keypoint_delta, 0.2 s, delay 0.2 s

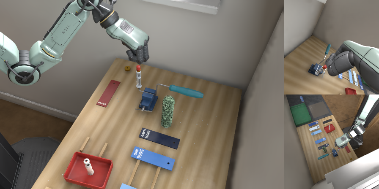R -19 629 690, 8 100 -4, 90 -9 -42, 0, tips 40 62 102, 24 50 146, 8 52 92, -14 48 86. Base. Camera 859, 0 76 64, 100 1 0

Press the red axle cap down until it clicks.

R500507500t491491498i498507500m500500498r500501494 B500500500
